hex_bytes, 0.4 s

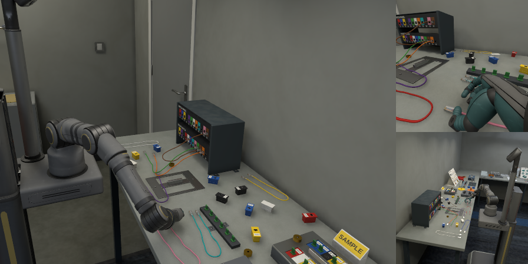R -69 683 909, -33 73 60, 88 0 47, 12, tips 14 22 90, 14 57 92, 5 36 63. Base. Camera 706, 2 36 93, 100 -5 0

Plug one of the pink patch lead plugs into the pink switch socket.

7AD7F58BE800800800DA3800800800800800800800800800800800800
